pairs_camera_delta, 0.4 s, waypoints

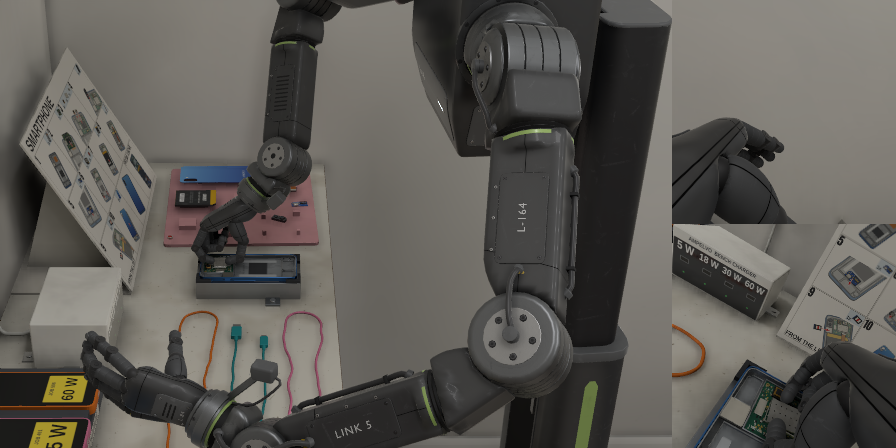R -191 67 1821, -7 97 25, -100 -7 -2, 8, tips 14 23 91, 15 52 92, 5 37 57, -8 34 51, -18 33 47. L -226 130 1255, -42 -59 69, 85 0 52, 81, tips 13 10 103, 18 -89 104, 3 -89 105, -11 -90 102, -24 -88 86. Base. Camera 971, 3 -88 -48

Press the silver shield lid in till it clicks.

R: position x=+0 y=-5 z=-3 grip=-5 thumb thumb_x=+1 thumb_y=+3 thumb_z=-2 index index_x=+0 index_y=-3 index_z=-2 middle middle_x=+0 middle_y=+0 middle_z=+0 ring ring_x=+0 ring_y=+0 ring_z=+0 little little_x=+0 little_y=+1 little_z=-1 | L: position x=+0 y=+0 z=+0 | base forward=+0 left=+0 turn_left=+0.0
